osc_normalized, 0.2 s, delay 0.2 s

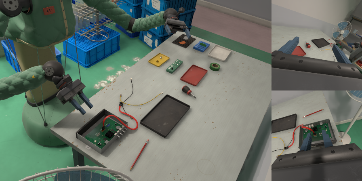R 775 -354 123, 85 7 -53, 7 -100 -3, 34. L 789 340 213, 73 -68 -7, -67 -73 18, 110. Camera 1372 -879 904, -43 63 -65, 78 62 8

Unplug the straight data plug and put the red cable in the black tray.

[0.046, 0.055, -0.066, -0.008, 0.045, 0.004, 0.38, -0.001, 0.002, 0.000, 0.000, 0.000, 0.001, -1.00]
